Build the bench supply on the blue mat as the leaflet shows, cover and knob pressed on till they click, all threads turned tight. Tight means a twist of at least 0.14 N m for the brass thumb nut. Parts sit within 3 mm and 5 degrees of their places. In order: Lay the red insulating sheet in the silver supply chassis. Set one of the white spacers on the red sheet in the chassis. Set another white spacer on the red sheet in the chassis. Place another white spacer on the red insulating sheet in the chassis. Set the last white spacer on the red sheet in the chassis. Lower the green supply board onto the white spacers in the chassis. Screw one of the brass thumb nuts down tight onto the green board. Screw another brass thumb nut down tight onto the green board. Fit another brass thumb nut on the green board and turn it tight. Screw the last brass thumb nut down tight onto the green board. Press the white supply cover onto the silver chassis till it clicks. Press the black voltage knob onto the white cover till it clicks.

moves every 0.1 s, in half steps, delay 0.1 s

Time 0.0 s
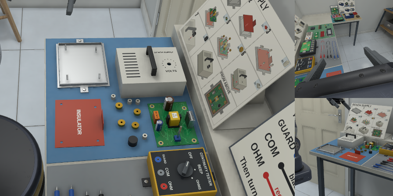C548 R462627419495548413403477492110e380589463

hold
B500505500
B499518500
B499532500
R499498508 B499537500
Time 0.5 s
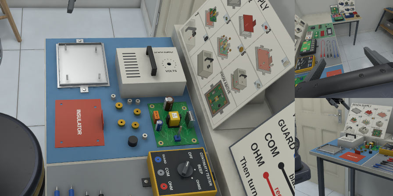C548 R462627423495548413403477492110e381589466

B499531500
B499517500
hold
hold
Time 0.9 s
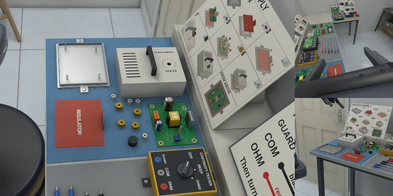C548 R463627435495548412403477492110e382589479

hold
hold
R500500500
hold
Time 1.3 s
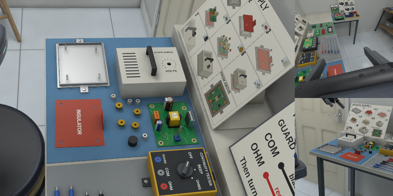C548 R463627434495548412403477492110e382589478

hold
R517520494503498499493
R537542488506496500483
R549560482509494499500
R556572481511494498483
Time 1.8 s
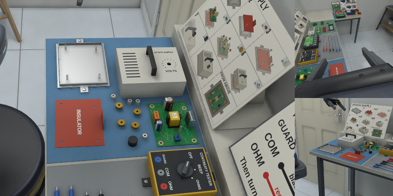C548 R468633433497551414403477490095e385589479

R556578481511494498500
R554580482514494497488
R548584480514496497500
R546586479515498495488
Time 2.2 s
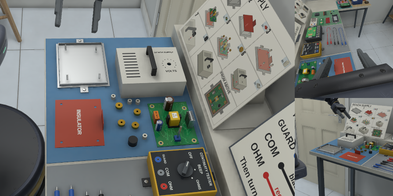C548 R480651428501559419403480484072e397590478

R542588479517498496500
R539588481517498494488
R535588481517498494500
R531590480517500494488
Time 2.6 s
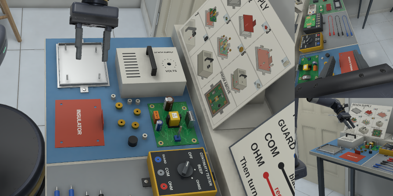C548 R489670424504568427403485481052e409594475

R529594479518502492500
R527594480518502492488
R520592482518504492500
R515588482516504491492
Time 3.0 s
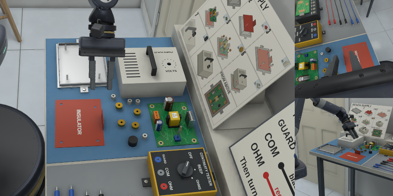C548 R496691420506577436402493482031e420599471

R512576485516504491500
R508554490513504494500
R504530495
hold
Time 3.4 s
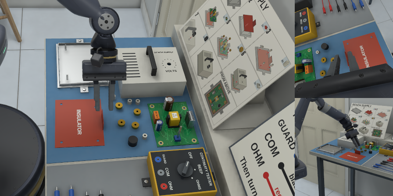C548 R498706417508583445401499485024e428604466

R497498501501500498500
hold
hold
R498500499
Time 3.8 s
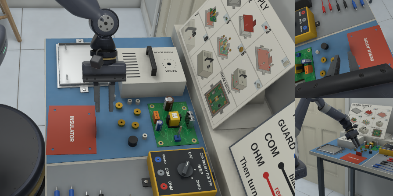C548 R498706417509583445401500485024e429604466

R495494492
R486482480500502500500
R479486471500504500500
R479506471500506500500
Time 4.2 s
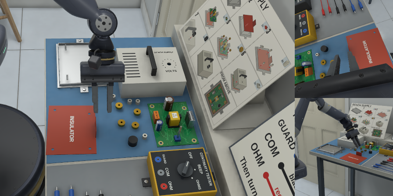C548 R496704414508583445401500486024e427603465

R485514477
R493508491
hold
hold
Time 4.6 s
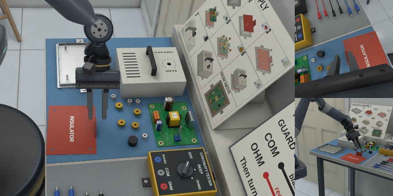C548 R494707411507583445401500488024e427604463

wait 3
R498498499
hold
hold
R496514499
R494530500
R494538500
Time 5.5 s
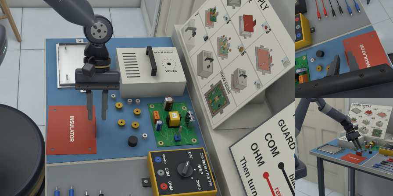C548 R494709411507583445401500488024e428604463

R496536500
R498530499
R498526499
R500514500
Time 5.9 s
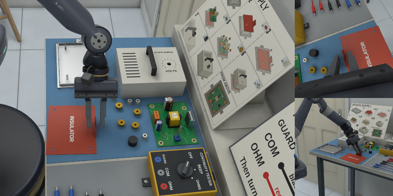C548 R493716411507583445401500488024e431607462

hold
hold
R498498499500502500476
hold
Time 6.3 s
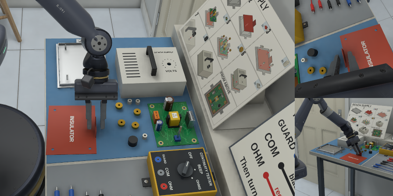C548 R493717411507583445401500488024e432608461

R498498499500500500500
hold
hold
hold
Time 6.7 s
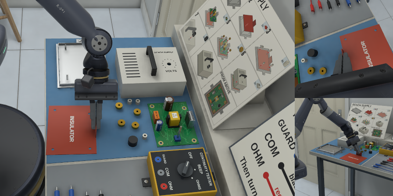C548 R493717411506583445401500488001e432608461

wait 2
R498482512
R498466529
R497464559500498500500
R496470584
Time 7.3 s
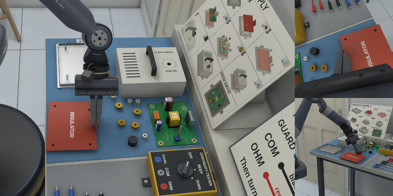C548 R493714413507583445401500488001e430606463

R496476601500498500500
R497482604500496500500
R497488606
R497490606500498500500
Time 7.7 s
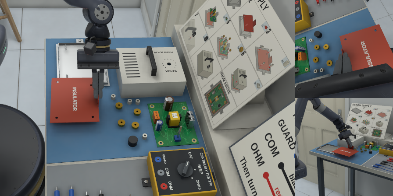C548 R493709434508583444401500486001e426602473

R497492606500498500500
R497494606502498501500
R497498604502496501500
R498504602
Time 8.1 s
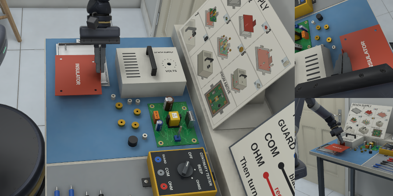C548 R492707456509583444401500485001e425601483

R499510583
R498512561
R497508531
R499502508
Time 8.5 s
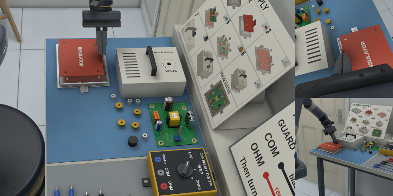C548 R492709476509583444401500483001e426603492

R500500500500498500500
hold
hold
R499498497
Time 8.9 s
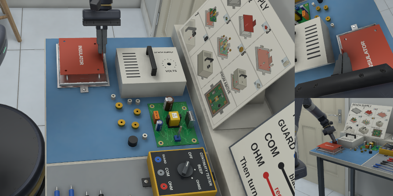C548 R492709477510582444402500483001e426603492

R500500494
R502500490
R504502491502500501500
R504504491
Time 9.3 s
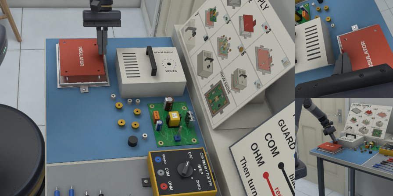C548 R493709475510583445402500482001e426603491

R500506494
R500508496
R499508497
R498508499
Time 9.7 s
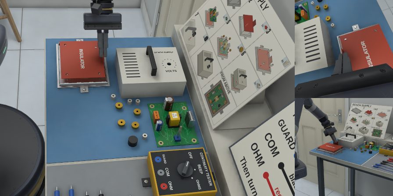C548 R493711474510583445402500483001e428603491

R498510499
R500510500
R498510499
R498508499
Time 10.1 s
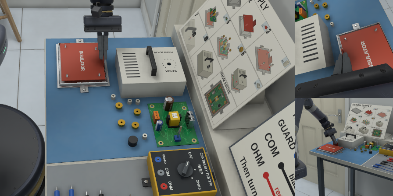C548 R493713475510583445402500482001e429604491

R498508499
R498510499
R498510499
R499508497
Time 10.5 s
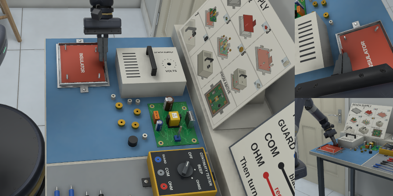C548 R493716475510583445402500483001e430605492

R499504497
R498498499
hold
hold
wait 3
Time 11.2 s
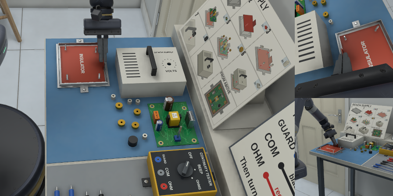C548 R493716475510583445402500482001e431606492

R499500497501500498511
hold
hold
R498498499
hold
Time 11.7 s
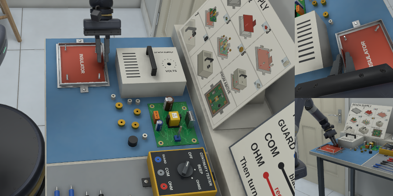C548 R493716475510583445402501482012e430606492

hold
R500478496500502500500
R498460493500508500500
R494464487500536500500
R489478483500566500503
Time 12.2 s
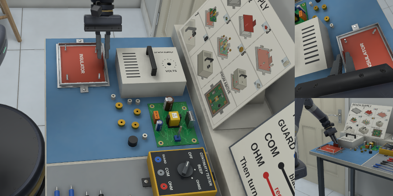C548 R493711474507583445401501489012e429604491

R489486479502586501500
R489486477502596501500
R489488477500600500500
R491488478499600502500
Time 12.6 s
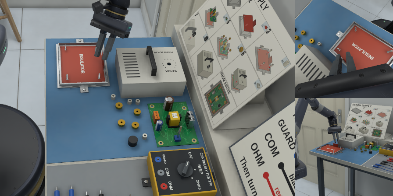C548 R491708469472583452414501552015e437609488

R493488478501598503500
R494490481502596501500
R496492483500598500500
R498494482500598500503
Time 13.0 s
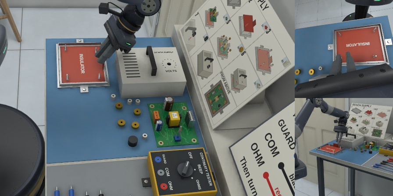C548 R490706465447583485473500596015e445617478

R503496482500596500500
R504496482502598501500
R506498483502600501500
R510498480500600500500
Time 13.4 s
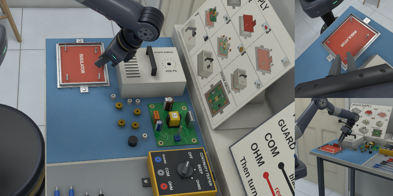C548 R491705461450583525545500589018e446619465

R512498479500598500500
R515498476501598498500
R516500474501598498503
R515498471500600500500
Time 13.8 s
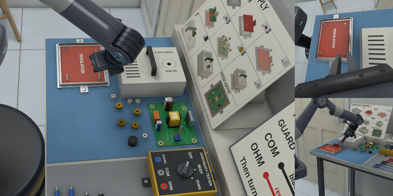C548 R494705457480583552594500535018e439615455

R516498470500600500500
R516498468501600498500
R517500466501600498500
R514502467500598500500
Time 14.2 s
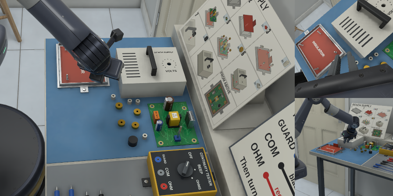C548 R498705450522583552592500461021e427607452

R512506468500598500503
R509510469500592500500
R505526474500560500500
R503540480498522499500
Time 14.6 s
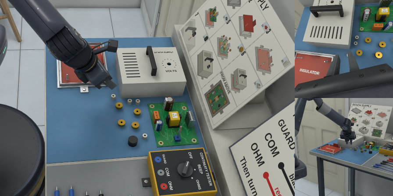C548 R501707443549583527547500412024e418600457

R502532488
R501510496500500500500
hold
R497498501
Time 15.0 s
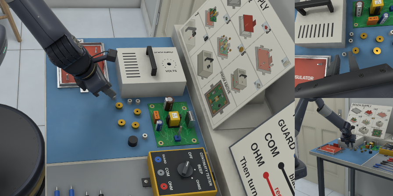C548 R501713441551583524542500409024e420602455

R499500502
R510512508
R519526511
R515534510
R506532502
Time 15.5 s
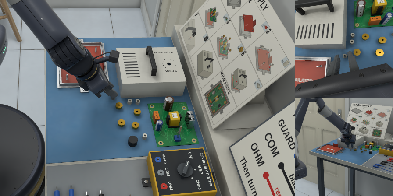C548 R503716442550583524543500410024e423603455

R500518500
R498506499
hold
R498500499501500498476
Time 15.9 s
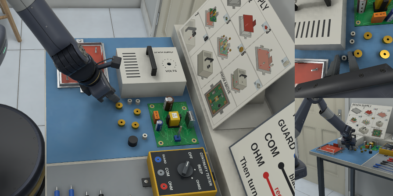C548 R504720443550583524543500410024e426606454

hold
hold
hold
hold
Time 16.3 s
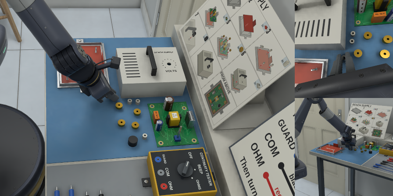C548 R504720443551582524543500410011e426606453

hold
R494480504500502500500
R489464513500504500500
R474464529500508500500
R460470545499512502500
